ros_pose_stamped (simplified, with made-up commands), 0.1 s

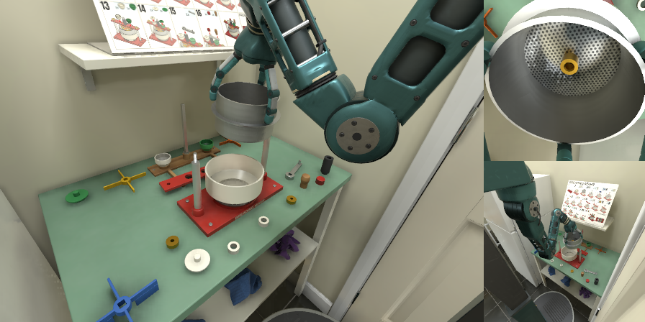R 420 52 1079, 23 -1 -97, -52 84 -13, 139, tips 0 -77 153, 67 39 153, -67 39 153. Base. Camera 1 360 1237, 68 -50 -53, -55 -83 6
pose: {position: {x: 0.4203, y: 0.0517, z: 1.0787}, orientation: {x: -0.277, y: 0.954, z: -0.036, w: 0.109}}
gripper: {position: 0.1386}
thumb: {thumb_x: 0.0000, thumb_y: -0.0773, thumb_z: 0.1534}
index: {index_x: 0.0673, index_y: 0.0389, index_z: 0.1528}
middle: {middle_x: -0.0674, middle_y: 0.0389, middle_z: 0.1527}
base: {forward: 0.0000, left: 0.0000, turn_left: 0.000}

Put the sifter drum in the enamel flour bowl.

pose: {position: {x: 0.4139, y: 0.0710, z: 1.0326}, orientation: {x: -0.265, y: 0.960, z: -0.027, w: 0.088}}
gripper: {position: 0.1240}
thumb: {thumb_x: 0.0000, thumb_y: -0.0427, thumb_z: 0.1565}
index: {index_x: 0.0184, index_y: 0.0105, index_z: 0.1507}
middle: {middle_x: -0.0186, middle_y: 0.0112, middle_z: 0.1515}
